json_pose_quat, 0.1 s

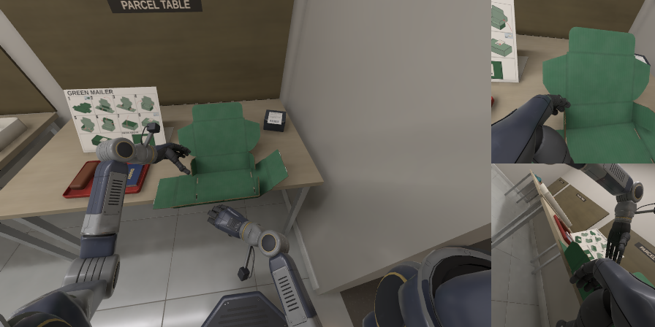R 394 51 834, 48 26 -84, 39 79 47, 60, tips 15 9 124, 21 85 126, 4 84 125, -12 85 122, -27 86 109. L 588 157 970, -5 -68 -73, -97 -15 20, 96, tips 15 20 118, 21 -114 120, 4 -115 120, -12 -115 117, -28 -111 98. Base. Head -6 47. Camera 111 -8 1449, 68 -8 -73, -11 -99 0
{"right": {"position": [0.394, 0.051, 0.834], "rotation": [0.204, 0.255, 0.924, 0.200], "gripper": 0.060, "thumb": [0.015, 0.009, 0.124], "index": [0.021, 0.085, 0.126], "middle": [0.004, 0.084, 0.125], "ring": [-0.012, 0.085, 0.122], "little": [-0.027, 0.086, 0.109]}, "left": {"position": [0.588, 0.157, 0.970], "rotation": [0.301, 0.727, -0.580, 0.209], "gripper": 0.096, "thumb": [0.015, 0.020, 0.118], "index": [0.021, -0.114, 0.120], "middle": [0.004, -0.115, 0.120], "ring": [-0.012, -0.115, 0.117], "little": [-0.028, -0.111, 0.098]}, "base": [0.000, 0.000, 0.000], "head": [-0.112, 0.821]}

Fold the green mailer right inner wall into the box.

{"right": {"position": [0.394, 0.051, 0.833], "thumb": [0.015, 0.009, 0.125], "index": [0.020, 0.085, 0.126], "little": [-0.027, 0.087, 0.109]}, "left": {"position": [0.599, 0.152, 0.951], "rotation": [0.305, 0.734, -0.569, 0.212], "thumb": [0.016, 0.020, 0.118], "index": [0.021, -0.114, 0.119], "middle": [0.004, -0.114, 0.121], "little": [-0.028, -0.113, 0.096]}}
